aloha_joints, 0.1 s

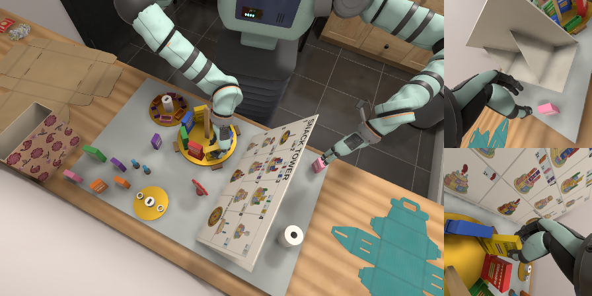R joints 107 37 -112 104 78 -66 79, 502 -73 119, 5 -43 -90, 82 53 -21, 13, tips 12 26 104, 20 52 105, 5 51 105. L joints 44 85 -46 113 104 -52 5, 461 289 150, -1 0 -100, -71 71 0, 36, tips 13 -15 105, 21 -63 106, 5 -64 106. Torso joints 265. Base. Camera 831 -9 825, -43 -5 -90, -20 98 4
[0.768, 1.480, -0.801, 1.978, 1.817, -0.906, 0.094, 0.45, 0.013, -0.015, 0.105, 0.021, -0.063, 0.106, 0.005, -0.064, 0.106, 1.871, 0.651, -1.948, 1.812, 1.361, -1.156, 1.387, 0.16, 0.012, 0.026, 0.104, 0.020, 0.052, 0.105, 0.005, 0.051, 0.105, 0.265, 0.000, 0.000, 0.000]

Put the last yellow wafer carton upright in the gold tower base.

[0.768, 1.480, -0.801, 1.977, 1.817, -0.906, 0.093, 0.45, 0.013, -0.015, 0.105, 0.021, -0.063, 0.106, 0.005, -0.064, 0.106, 1.849, 0.640, -1.951, 1.787, 1.338, -1.148, 1.384, 0.00, 0.013, 0.038, 0.101, 0.020, 0.048, 0.104, 0.005, 0.043, 0.102, 0.265, 0.000, 0.000, 0.000]
